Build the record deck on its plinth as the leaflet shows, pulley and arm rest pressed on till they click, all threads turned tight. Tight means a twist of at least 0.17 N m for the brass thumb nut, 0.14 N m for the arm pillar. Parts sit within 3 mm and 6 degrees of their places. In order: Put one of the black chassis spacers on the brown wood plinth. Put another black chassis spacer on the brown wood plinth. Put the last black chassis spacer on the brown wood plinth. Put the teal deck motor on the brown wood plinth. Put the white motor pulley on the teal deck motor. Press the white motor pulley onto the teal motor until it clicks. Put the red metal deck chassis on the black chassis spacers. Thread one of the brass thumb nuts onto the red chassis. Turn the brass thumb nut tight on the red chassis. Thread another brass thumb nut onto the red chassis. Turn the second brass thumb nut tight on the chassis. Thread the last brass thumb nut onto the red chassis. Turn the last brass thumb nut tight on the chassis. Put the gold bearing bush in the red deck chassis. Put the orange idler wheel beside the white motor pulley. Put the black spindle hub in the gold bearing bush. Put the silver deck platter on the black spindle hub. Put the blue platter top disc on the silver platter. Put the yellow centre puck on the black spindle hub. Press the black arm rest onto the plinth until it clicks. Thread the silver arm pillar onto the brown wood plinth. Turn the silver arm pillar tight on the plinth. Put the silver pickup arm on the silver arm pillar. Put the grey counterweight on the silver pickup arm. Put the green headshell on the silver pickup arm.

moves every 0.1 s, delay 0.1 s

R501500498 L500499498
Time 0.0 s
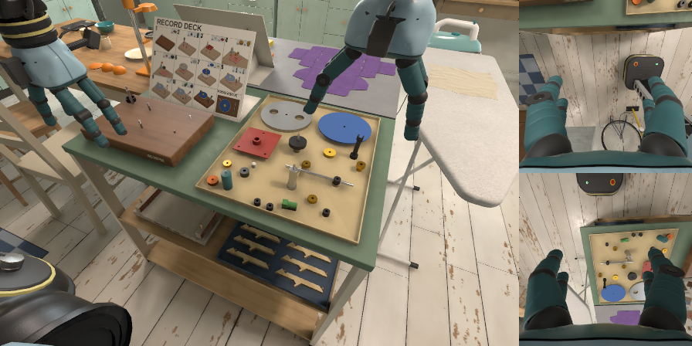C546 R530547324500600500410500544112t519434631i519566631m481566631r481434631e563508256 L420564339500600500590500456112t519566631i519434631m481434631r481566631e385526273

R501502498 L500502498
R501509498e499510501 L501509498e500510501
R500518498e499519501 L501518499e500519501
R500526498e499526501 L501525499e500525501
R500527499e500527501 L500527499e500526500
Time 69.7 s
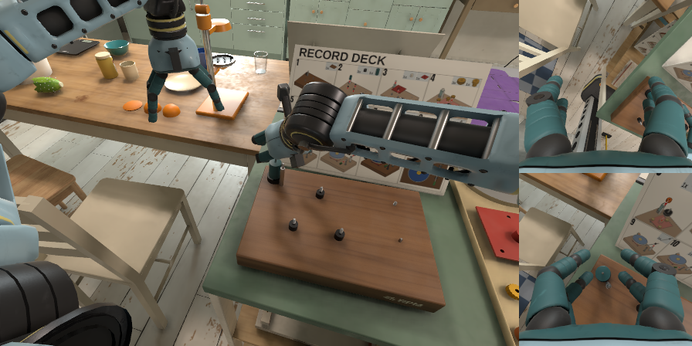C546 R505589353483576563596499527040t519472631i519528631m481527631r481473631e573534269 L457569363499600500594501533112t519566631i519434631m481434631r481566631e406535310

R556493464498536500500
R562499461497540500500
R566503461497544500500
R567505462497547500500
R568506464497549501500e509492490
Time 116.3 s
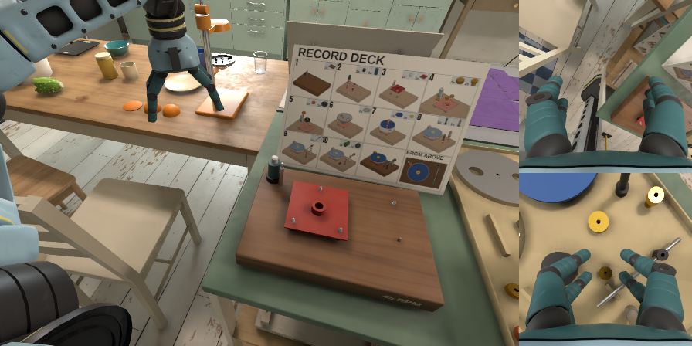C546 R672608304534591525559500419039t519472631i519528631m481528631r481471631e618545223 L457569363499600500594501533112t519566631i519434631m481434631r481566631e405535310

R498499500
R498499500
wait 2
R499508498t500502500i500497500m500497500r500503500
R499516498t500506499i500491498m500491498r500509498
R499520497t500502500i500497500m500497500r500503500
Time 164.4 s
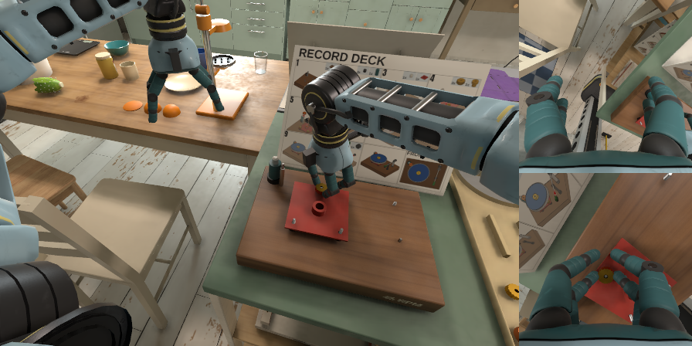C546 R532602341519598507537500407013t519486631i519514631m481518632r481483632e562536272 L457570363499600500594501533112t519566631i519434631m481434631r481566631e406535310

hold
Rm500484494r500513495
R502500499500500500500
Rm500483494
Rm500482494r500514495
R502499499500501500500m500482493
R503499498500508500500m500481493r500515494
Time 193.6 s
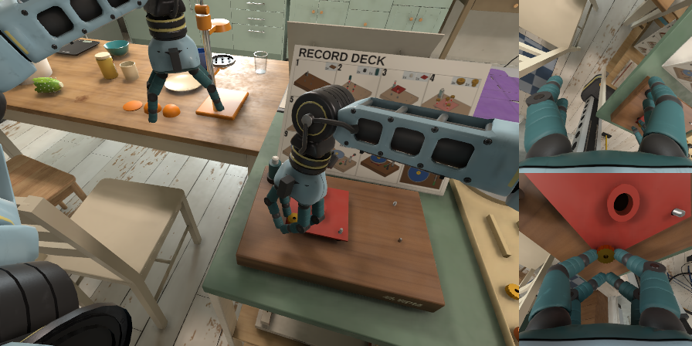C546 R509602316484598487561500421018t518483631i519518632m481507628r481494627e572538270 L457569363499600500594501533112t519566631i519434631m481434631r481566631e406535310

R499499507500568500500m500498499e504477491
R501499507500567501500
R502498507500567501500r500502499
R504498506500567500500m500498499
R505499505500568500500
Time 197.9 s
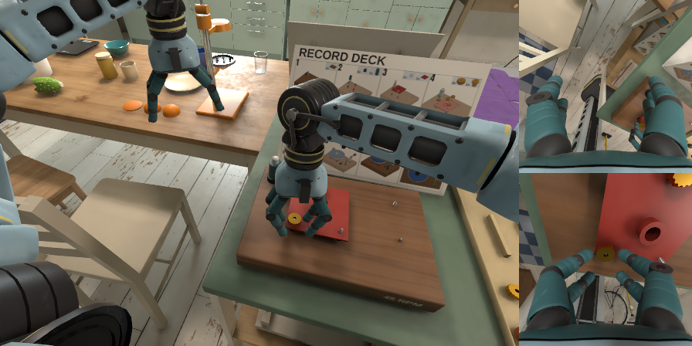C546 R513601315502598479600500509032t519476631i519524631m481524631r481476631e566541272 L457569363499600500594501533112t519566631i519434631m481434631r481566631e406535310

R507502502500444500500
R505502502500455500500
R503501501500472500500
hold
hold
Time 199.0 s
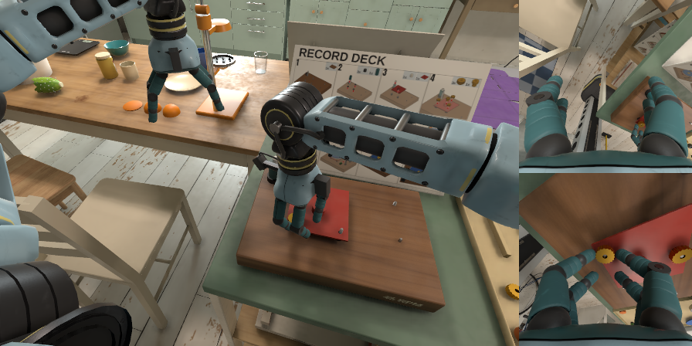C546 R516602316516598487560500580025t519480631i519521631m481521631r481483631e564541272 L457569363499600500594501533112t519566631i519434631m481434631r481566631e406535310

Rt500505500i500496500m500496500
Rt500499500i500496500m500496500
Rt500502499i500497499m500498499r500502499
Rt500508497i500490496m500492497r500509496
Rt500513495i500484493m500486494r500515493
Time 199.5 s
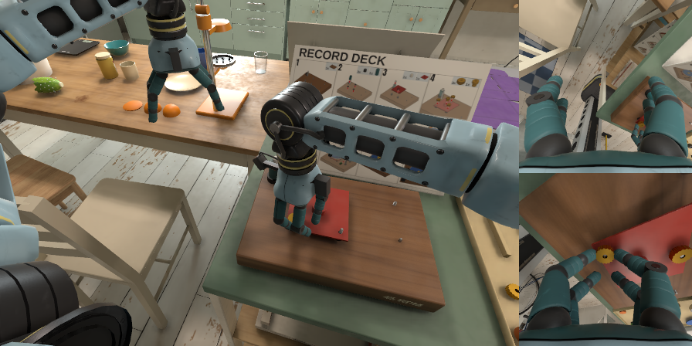C546 R516602316516598487560500580020t519481631i519518631m481516630r481486630e564541272 L457569363499600500594501533112t519566631i519434631m481434631r481566631e406535310

Rt500514495i500482493m500484494r500516493
R500499498500507500500t500514495i500482493
R499499496500520500500m500492497
R497499495500537500500
R495499495500551500500
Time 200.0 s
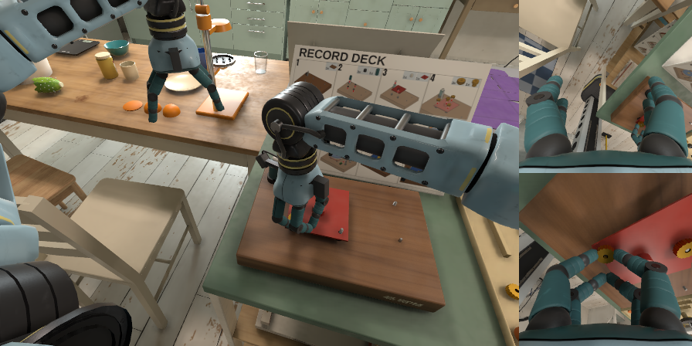C546 R515602316514598485572500570018t519484630i519517630m481507627r481495627e564541272 L457569363499600500594501533112t519566631i519434631m481434631r481566631e406535310

R493499496500560500500e504500499
R493499497500564500500e507497498
R492499498500565500500
R492499500500565500500
R493499501500565500500
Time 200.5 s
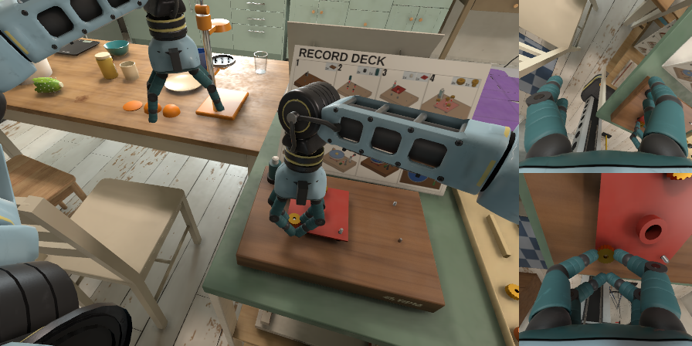C546 R511602315496598480598500482018t519484630i519518631m481507628r481495627e567541272 L457570363499600500594501533112t519566631i519434631m481434631r481566631e406535310

R494498503500565500500
R494498504500565500500t500511496m500493497r500507497
R495499505500565500500
R497499506501565500500
R498499506501565500500e505480492
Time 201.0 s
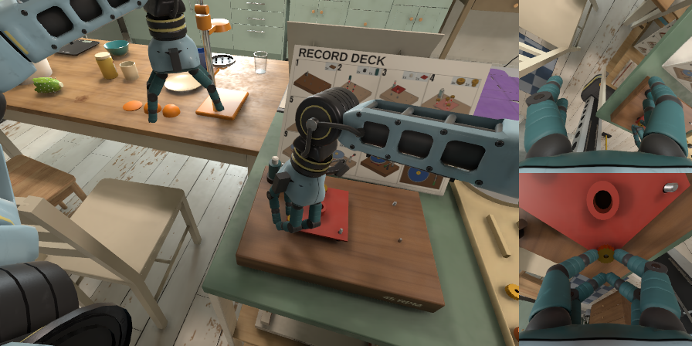C546 R508602317481598493535500406018t519484630i519518631m481507628r481495627e573538269 L457569363499600500594501533112t519566631i519434631m481434631r481566631e406535310

R500498506500564501500e500476492
R502498506500564501500i500483493m500494497r500506497
R503498506500565501500t500511496
R504498505500565500500m500495497r500505497
R505498504500565500500t500510496
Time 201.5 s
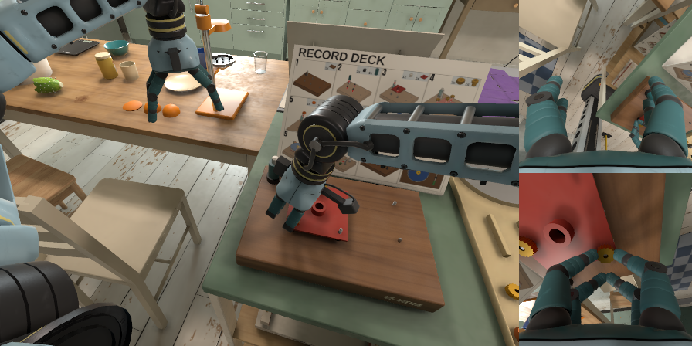C546 R509602321483598513438500421018t519483631i519517631m481507628r481495627e573527265 L457569363499600500594501533112t519566631i519434631m481434631r481566631e405535310

R507499503500565500500
R507499502500560500500
R506499501500552499500t500513496i500482493m500492497r500507497
R505499500500537499500t500513495
hold
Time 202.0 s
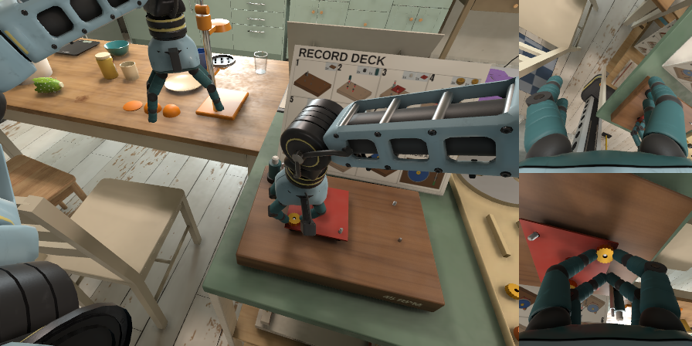C546 R512602323500598521400500502018t519483631i519516630m481507627r481495627e563516263 L457569363499600500594501533112t519566631i519434631m481434631r481566631e406535310

R501499499500507500500
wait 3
R500498500t500507498i500491497m500496498r500504498
Rt500501500i500501500m500501500r500500499
Rt500498500i500502500m500502500r500498500
Rt500496500i500504500m500504500r500496500
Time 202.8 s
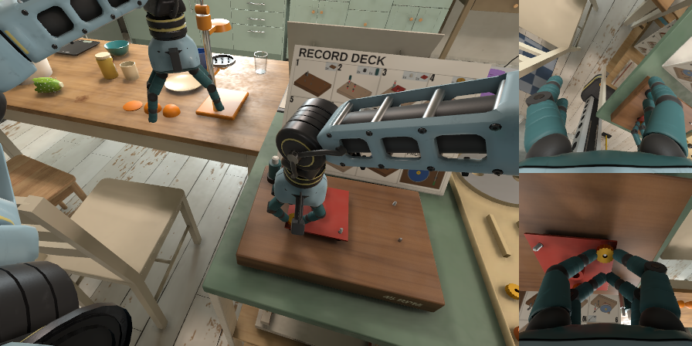C546 R513602323502598520401500513019t519482631i519517631m481508628r481495627e560515262 L457569363499600500594501533112t519566631i519434631m481434631r481566631e406535310

Rt500494500i500506500m500510501r500489502
Rt500494500i500505500m500512502r500487503
Rt500498500i500503500m500511502r500488503
R501500498m500507502r500491502
R500499498501493500500
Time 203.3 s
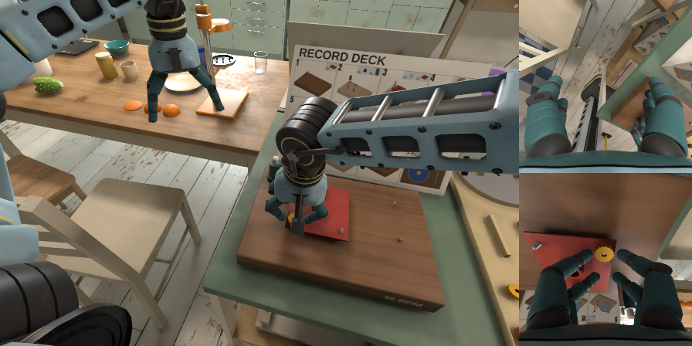C546 R513602323502598520401500513032t519475631i519523631m481519629r481482630e560515262 L457569363499600500594501533112t519566631i519434631m481434631r481566631e406535310

R498498498500480500500m500502501
R495498498500463500500m500502501r500498501
R494498497500449500500
R493498496500440500500
R494498495500437500500
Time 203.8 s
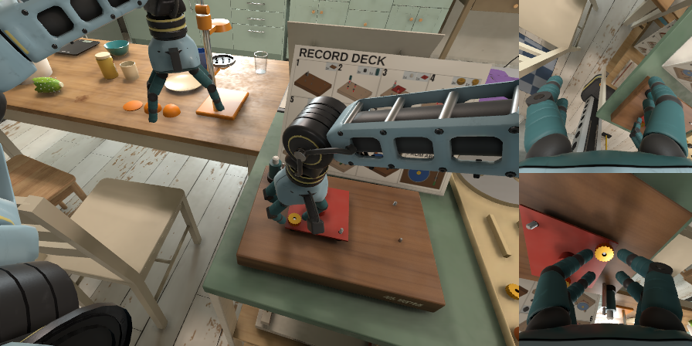C546 R511601323495598520404500473031t519476631i519524631m481523631r481477631e566518263 L457569363500600500594501533112t519566631i519434631m481434631r481566631e406535310

R495499493500435500500
R496499492500435501500
R497500491500435501500
R498500491500435501500
R500500491501435500500
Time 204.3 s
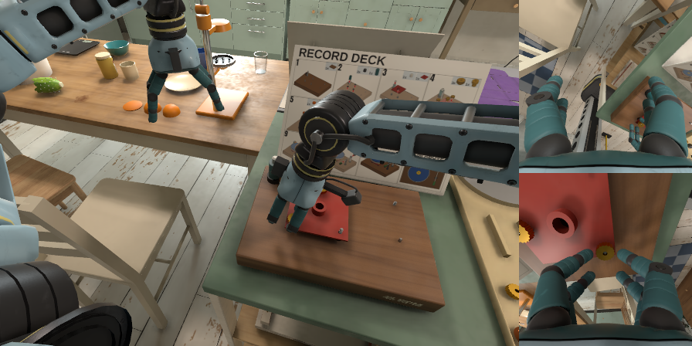C546 R508601320481598507462500407031t519476631i519524631m481524631r481476631e575530267 L457569363499600500594501533112t519566631i519434631m481434631r481566631e406535310

R502500490501435500500
R503500490501435500500
R505500491500435500500
R506500493500436500500e483507507
R507499494500436500500e483505506
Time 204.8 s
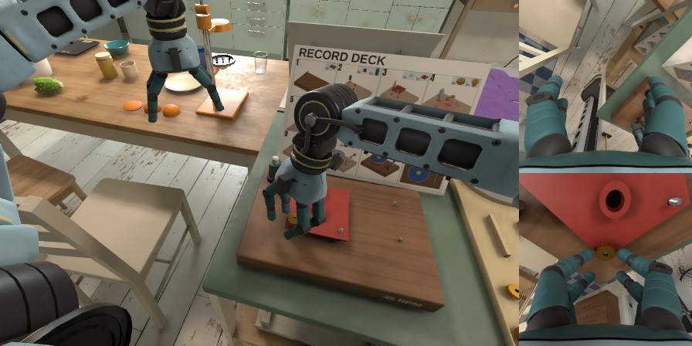C546 R509601316484598488560500420031t519476631i519524631m481524631r481476631e572539270 L457569363499600500594501533112t519566631i519434631m481434631r481566631e406535310

R508499496500435500500
R509499497500435500500
R508500499500435500500
R508501500500435500500
R507502501500440500500
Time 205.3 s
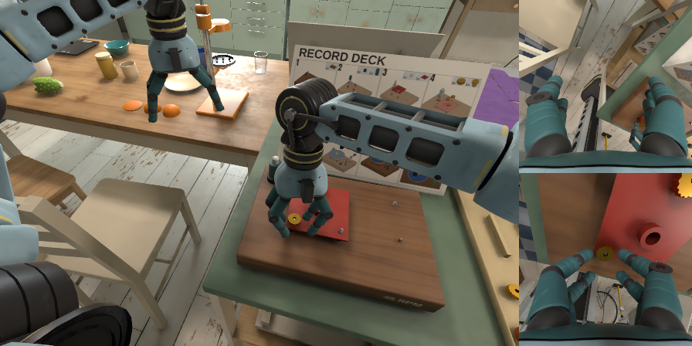C546 R513601315504598480598500520031t519476631i519524631m481524631r481476631e566541272 L457569363499600500594501533112t519566631i519434631m481434631r481566631e406535310

R506502502500449500500
R504501501500464500500
R502500500500481500500
R501500499
hold
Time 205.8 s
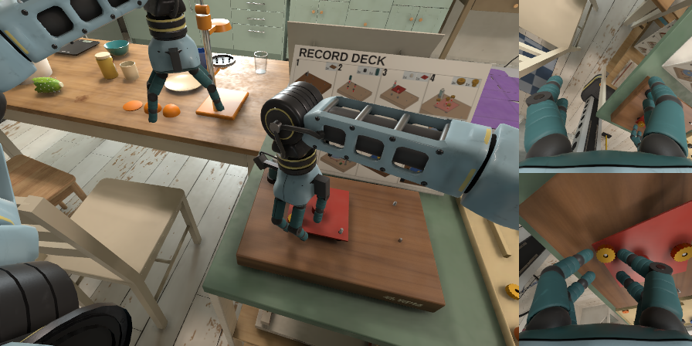C546 R516602316516598487561500579031t519476631i519524631m481524631r481476631e564542272 L457569363499600500594501533112t519566631i519434631m481434631r481566631e406535310

R501500499501500500500
hold
hold
hold
Rt500505500i500496500m500494500r500506500
hold
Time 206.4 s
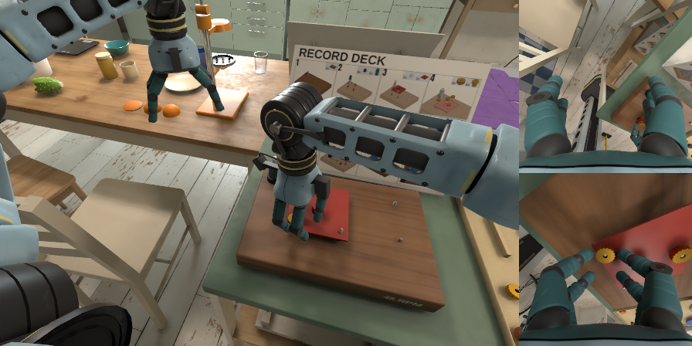C546 R516602316516598488560500580031t519476631i519524631m481524631r481476631e564541272 L457569363499600500594501533112t519566631i519434631m481434631r481566631e406535310

Rt500505500i500496500m500494500
Rt500505500i500496500m500494500r500505500
Rt500501500i500496500r500504500
Rt500502499i500499500m500498499r500502499
Rt500506498i500492498m500492497r500508497
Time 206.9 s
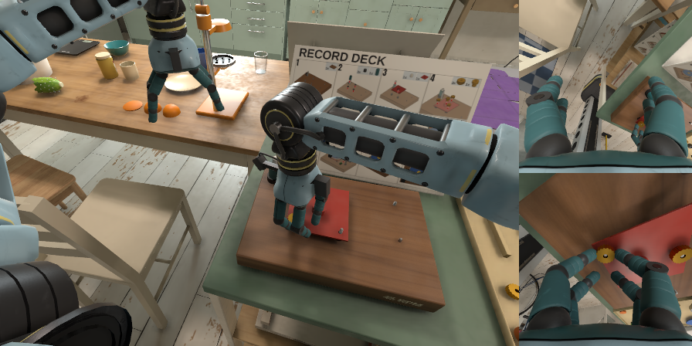C546 R516602316516598488560500580022t519481632i519519631m481515631r481484631e564541272 L457569363499600500594501533112t519566631i519434631m481434631r481566631e406535310

Rt500511496i500485494m500486494r500514494
Rt500514495i500481492m500483492r500517492
Rm500488494r500512494
R500499498500507500500t500514495i500481492m500491496r500509496
R499499496500520500500r500509496
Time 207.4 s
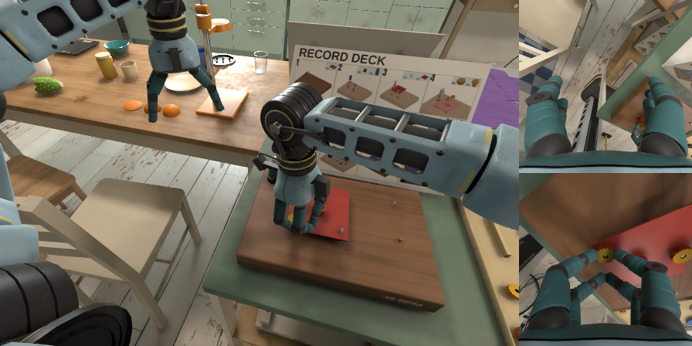C546 R516602316516598488561500579019t519483631i519518631m481506627r481494627e564542272 L457569363499600500594501533112t519566631i519434631m481434631r481566631e406535310

R497499495500537500500t500510497i500487496m500496499r500504499
R495499495500551500500t500506499i500492498m500501501r500499501
R493499496500560500500t500506498i500491497e503498499
R492499497500564500500t500507497i500489496m500498499r500502499e507498498
R492499498500565500500i500488496e511496496
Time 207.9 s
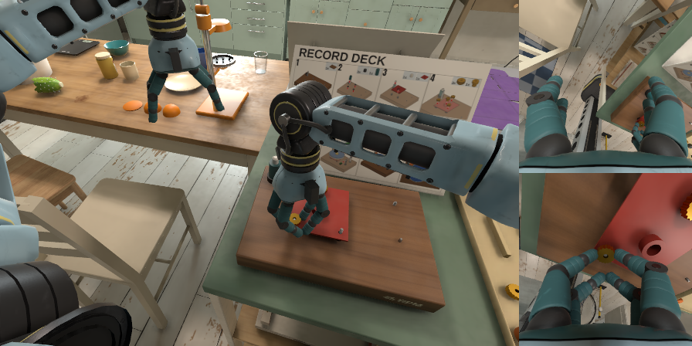C546 R513602315505598480597500523019t519483631i519519631m481507628r481492628e565542272 L457569363499600500594501533112t519566631i519434631m481434631r481566631e406535310

R492499499500565500500t500508497i500487495m500496498r500504498e513497496
R493499501500565500500i500485495m500495498r500505498
R494499503500565500500t500511496i500482493m500492496r500508496
R495499504500565501500
R495499505500565501500
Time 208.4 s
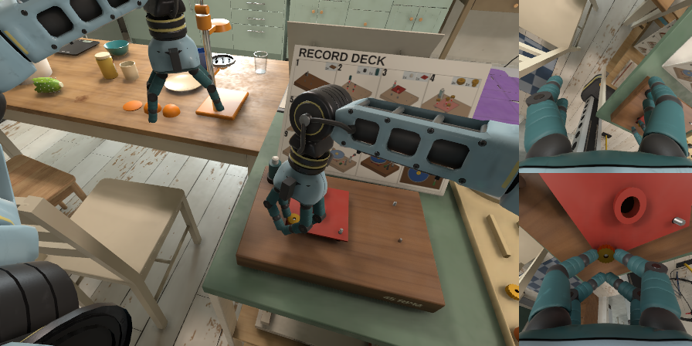C546 R509602316486598486570500428018t519484630i519518631m481506628r481494628e571540270 L457570363499600500594501533112t519566631i519434631m481434631r481566631e406535310

R497499506500565500500
R498498506500564500500
R500498506500564500500
R502499506500565500500e494474493
R503499506500565500500
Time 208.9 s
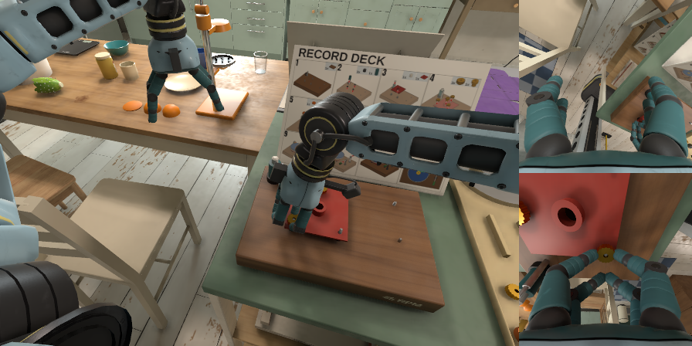C546 R508602319480598503485500401018t519484630i519518631m481506628r481494628e575533267 L457570363499600500594501533112t519566631i519434631m481434631r481566631e405535310

R504498505500565500500
R506498504500565500500
R507499503501565500500
R507499501501560500500
R506499500500551500500
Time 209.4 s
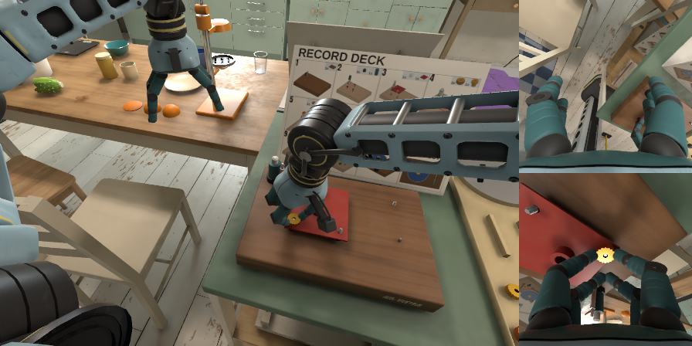C546 R511602323494598520404500471018t519483631i519517631m481506628r481494628e568520264 L457569363499600500594501533112t519566631i519434631m481434631r481566631e406535310

R504499499500537500500
R503499499500520500500
hold
hold
hold
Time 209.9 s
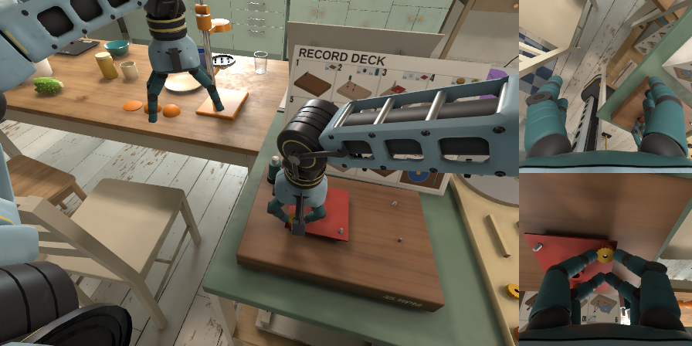C546 R513602323502598521401500512018t519483631i519517631m481506628r481494628e561516263 L457569363499600500594501533112t519566631i519434631m481434631r481566631e406535310

Rt500509497i500488495m500495497r500505497
Rt500503499i500496499m500498499r500502499
Rt500499500i500501500m500501500r500499500
Rt500497500i500503500m500503500r500497500
R500499499t500495500i500505500m500505500r500495500
Rt500493500i500507500m500512502r500488502
Rt500495500i500504500m500513503r500488503
Rt500499500m500511502r500489502
R500499499500498500500m500507501r500493501
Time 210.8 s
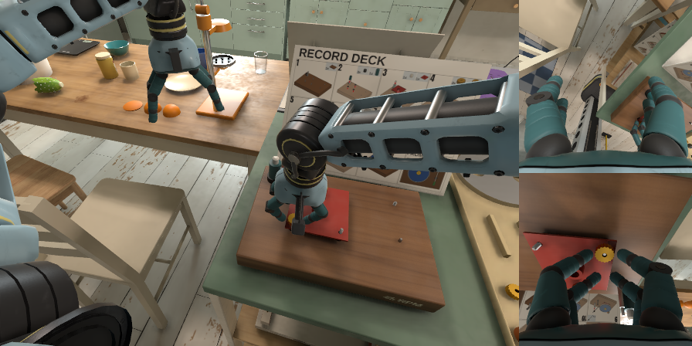C546 R513602323502598521401500512031t519476631i519523631m481514629r481486629e561516263 L457570363499600500594501533112t519566631i519434631m481434631r481566631e406535310

R499499499500487500500m500504501r500496501
R497498498500472500500
R495497497500455500500
R493497496500444500500m500501500
R493498495500438500500
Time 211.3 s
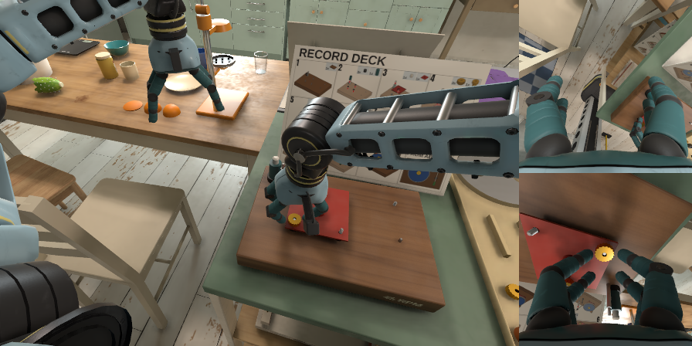C546 R512602323498598520400500490032t519476631i519524631m481523631r481477631e566518263 L457570363500600500594501533112t519566631i519434631m481434631r481566631e406535310

R494499494501436500500
R495500493501435500500
R496500492500435501500
R498500491500435500500
R500500491500435500500
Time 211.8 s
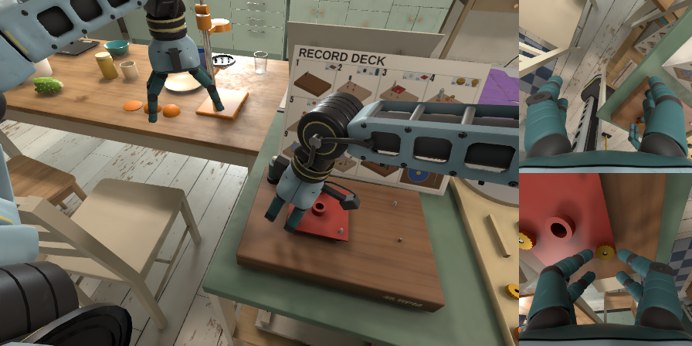C546 R508601320481598508462500407032t519476631i519524631m481524631r481476631e575530266 L457569363499600500594501533112t519566631i519434631m481434631r481566631e406535310

R501500491500435500500
R502500490500435501500
R504499491500435501500
R506499492500436500500
R507499493500436500500
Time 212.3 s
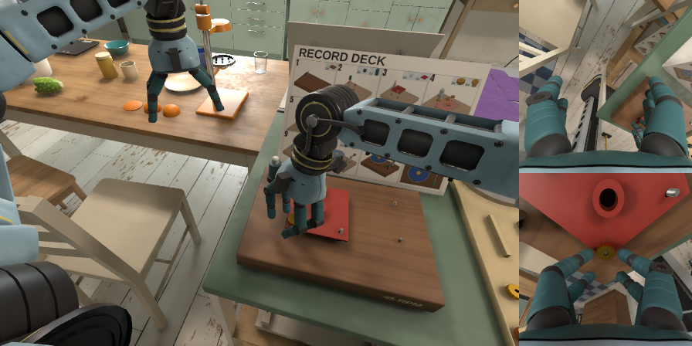C546 R509601316483598487560500420032t519476631i519524631m481524631r481477631e573539270 L457570363499600500594501533112t519566631i519434631m481434631r481566631e406535310

R508500495501435500500e483504506
R508500496500435500500e483500504
R508500498501435500500e485501504
R508500500500435500500e487502503
R508501501500437500500
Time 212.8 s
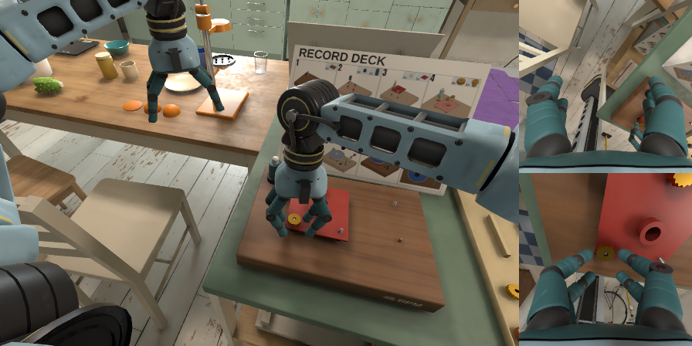C546 R513601314502598479600500510032t519476631i519524631m481524631r481477631e566541272 L457570363499600500594501533112t519566631i519434631m481434631r481566631e406535310

R507502502500445500500
R505502502500455500500
R503501501500472500500
hold
hold
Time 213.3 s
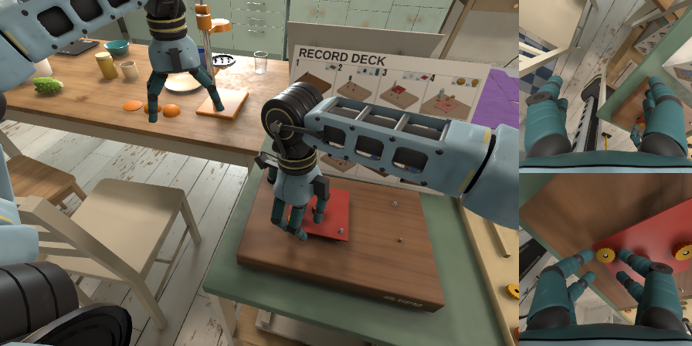C546 R516602316516598487563501578032t519476631i519524631m481524631r481477631e564542273 L457570363499600500594501533112t519566631i519434631m481434631r481566631e406535310

hold
Rt500505500i500495500m500495500r500505500
Ri500491500
Rt500505500i500496500
Rt500505500m500496500r500505500
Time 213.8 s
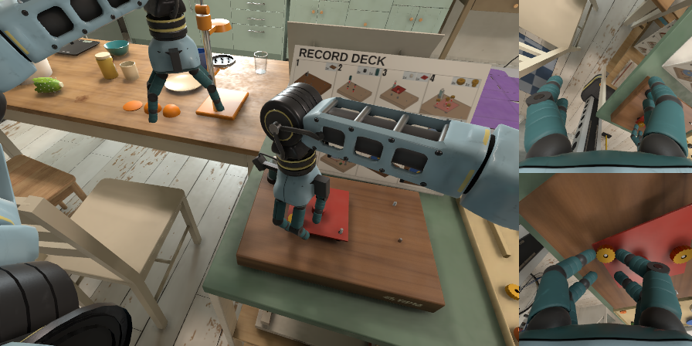C546 R516602316516598487560500580023t519480631i519520631m481520631r481480631e564542272 L457570363499600500594501533112t519566631i519434631m481434631r481566631e406535310

Rt500499500i500501500m500496500r500505500
Rt500501500i500499500m500498500r500501500
Rt500505498i500491497m500494498r500506498
Rt500511497i500484495m500488495r500512495
R500499498501502500500t500513495i500479492m500483493r500517493
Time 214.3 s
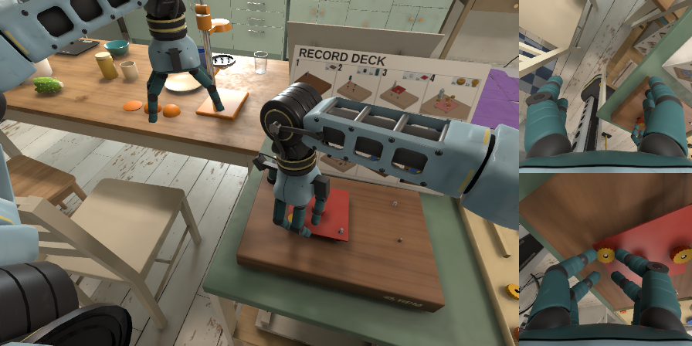C546 R516602316516598487561500580021t519482631i519519631m481515630r481486630e564542272 L457570363499600500594501533112t519566631i519434631m481434631r481566631e406535310

R499499497501513500500m500487494r500513494
R498499496500526500500t500513495i500479492
R497499495500542500500
R495499495500553500500
R493499496500559500500
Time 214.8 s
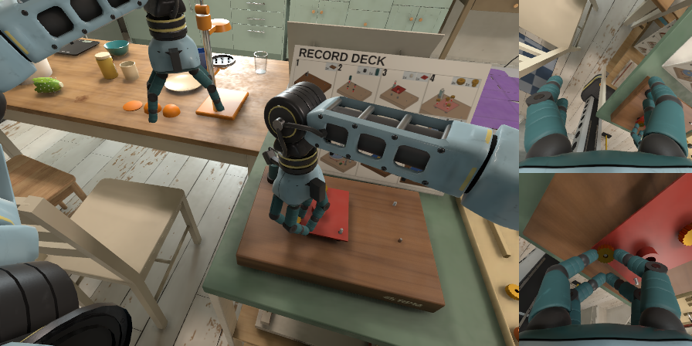C546 R514602315511598482585500552018t519483630i519518631m481506627r481494627e564542272 L457570363499600500594501533112t519566631i519434631m481434631r481566631e406535310

R493499497500561500500
R492499499500561500500e510496496
R493499500500561500500
R493499502500561500500
R494499503500561500500
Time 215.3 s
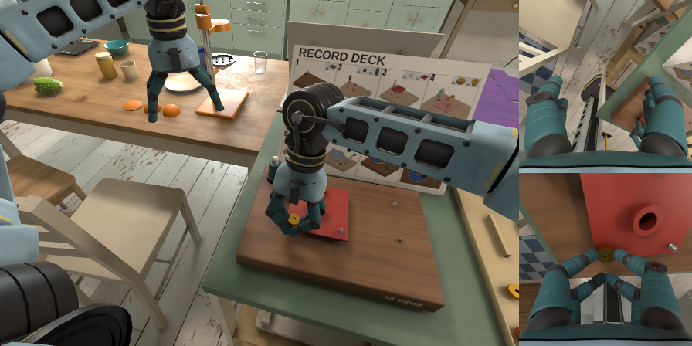C546 R510602315492598481592500460018t518484630i519518631m481506627r481494627e568541271 L457569363499600500594501533112t519566631i519434631m481434631r481566631e406535310

R495499504500561500500
R495499505501561501500
R497499506501561501500
R498499506500560500500
R500499505500553500500
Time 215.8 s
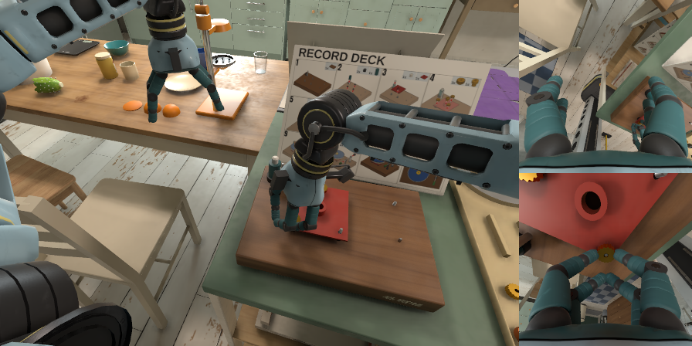C546 R508602318480598497519501402018t519484630i519518631m481506627r481494627e574537269 L457569363499600500594501533112t519566631i519434631m481434631r481566631e406535310

R500499504500542500500
R501499502500526501500
hold
R500499499
hold
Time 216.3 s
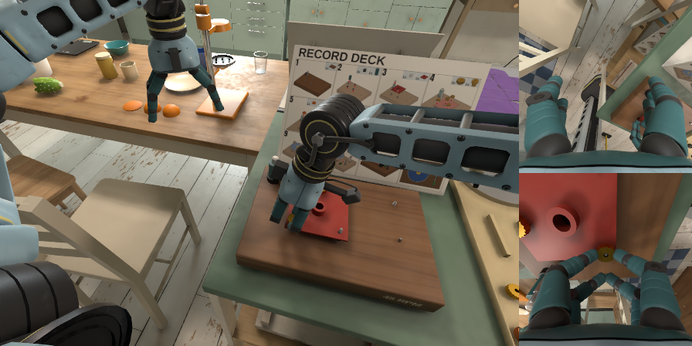C546 R508602320480598506471500404018t519484630i519518631m481506627r481494627e575532267 L457569363499600500594501533112t519566631i519434631m481434631r481566631e406535310

Rt500508498i500486495m500498500r500502500
Rt500507498i500488496r500502499
Rt500502500i500496499m500499500r500501500
Rt500499499i500501500m500500499r500500499
Rt500497500i500503500m500503500r500497500
Rt500496500i500505500m500505500r500495500
Rt500494500i500506500m500511502r500488502
Rt500496500i500503500m500512503r500487503
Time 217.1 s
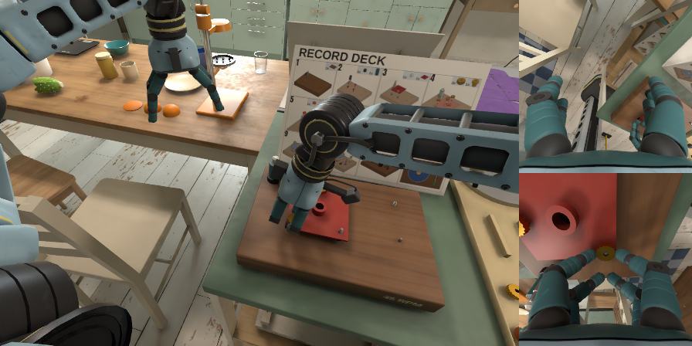C546 R508602320480598506471500404026t519479631i519522631m481511628r481490628e576532267 L457569363499600500594501533112t519566631i519434631m481434631r481566631e406535310

Rm500510503r500489503
R501499498500498500500m500507502r500493502
R500499497500487500500
R500498495500473500500
R500497493500457500500
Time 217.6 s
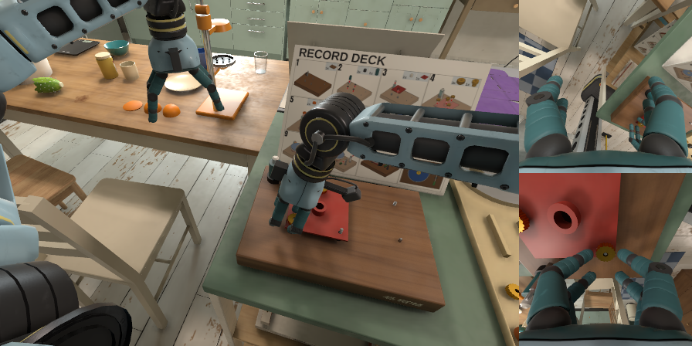C546 R508602320479598504480500402032t519476631i519524631m481522631r481478631e576533267 L457569363499600500594501533112t519566631i519434631m481434631r481566631e406535310

R501497491500445500500m500501500r500499500
R502498491501439500500e490514508
R504499491501437500500e488511507
R505500492500436500500
R506500493500436500500
